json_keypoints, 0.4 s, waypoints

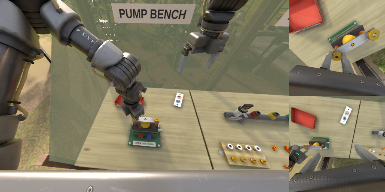R 461 -201 429, 0 0 -100, 22 -98 0, 110. L 367 52 200, 0 0 -100, -76 -65 0, 29. Base. Head 0 50. Camera 127 0 650, 64 0 -77, 0 -100 0
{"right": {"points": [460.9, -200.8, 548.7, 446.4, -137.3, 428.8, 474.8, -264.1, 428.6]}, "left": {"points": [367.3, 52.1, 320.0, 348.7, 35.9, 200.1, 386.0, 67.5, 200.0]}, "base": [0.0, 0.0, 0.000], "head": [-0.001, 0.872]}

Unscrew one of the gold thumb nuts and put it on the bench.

{"right": {"points": [460.5, -200.8, 548.9, 446.3, -137.3, 429.0, 474.7, -264.1, 428.8]}, "left": {"points": [369.9, 52.9, 357.0, 362.2, 46.5, 237.0, 378.0, 58.8, 237.0]}, "base": [0.1, 0.0, 0.000]}
